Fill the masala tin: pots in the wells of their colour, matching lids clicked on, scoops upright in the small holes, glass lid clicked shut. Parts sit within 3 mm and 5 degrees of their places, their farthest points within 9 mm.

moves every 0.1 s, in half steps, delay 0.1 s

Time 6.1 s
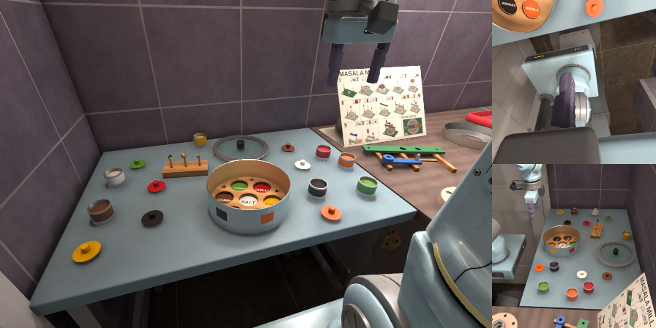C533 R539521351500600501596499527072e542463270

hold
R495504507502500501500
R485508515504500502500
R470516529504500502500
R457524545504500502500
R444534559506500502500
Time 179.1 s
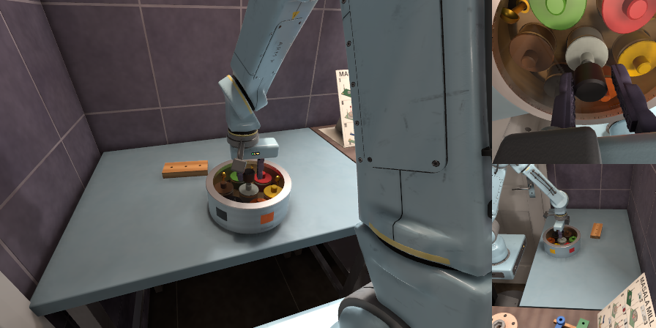C533 R498579362499600501599500515035e524471310

R496496500
R496486500
R498474499500500500508
R500458500
R498444499
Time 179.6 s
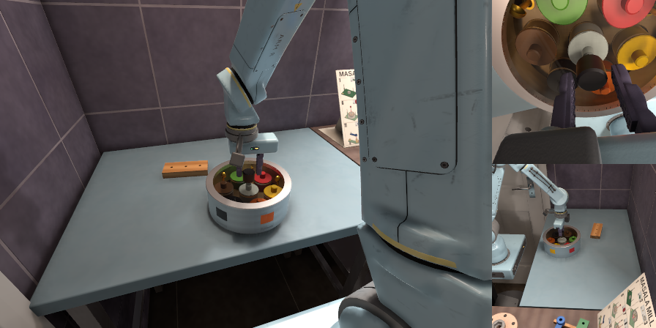C533 R498574362500600501599500515037e525470308

R500432489
R502424481
R505426467
R507432457
R509448449
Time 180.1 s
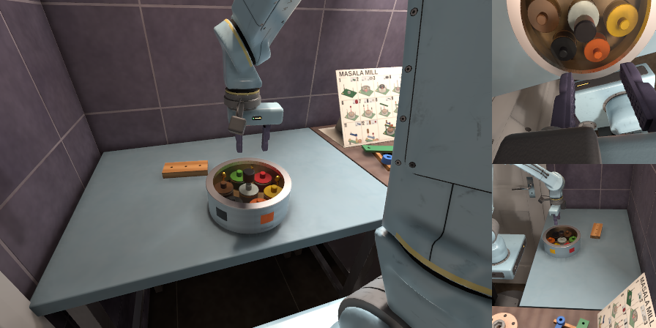C533 R499555357499600502599500515043e531465295

R506462450
R505476463
R504486476
R502494486
hold
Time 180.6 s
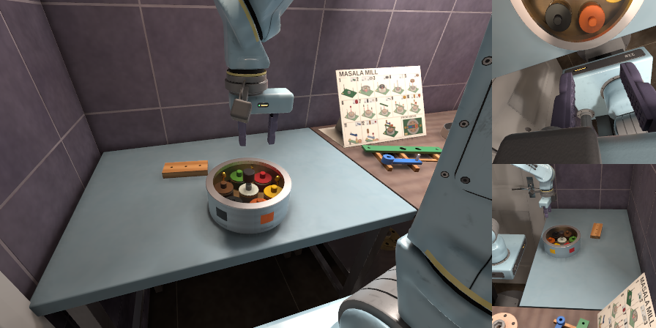C533 R500547346499600502599500515043e537463282

hold
hold
hold
hold
hold
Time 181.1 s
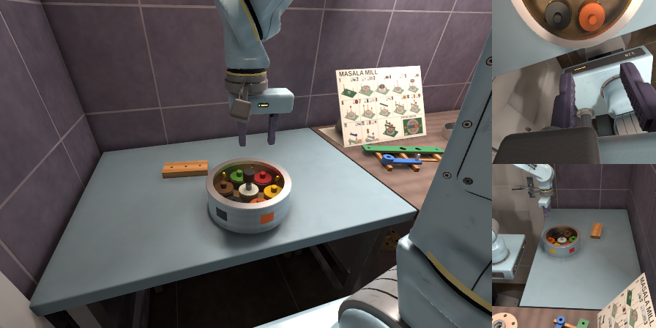C533 R500547346499600501599500515043e538463281

hold
hold
hold
hold
hold
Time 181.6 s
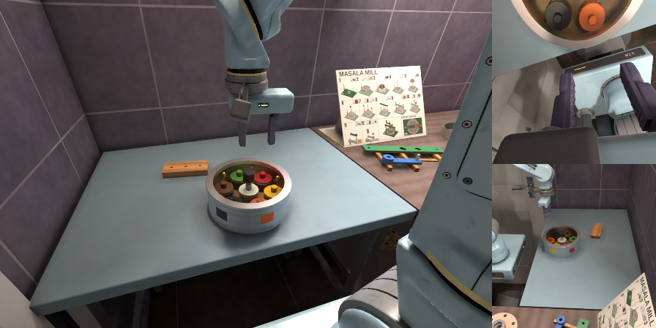C533 R500547346499600501599500515043e538463281

done
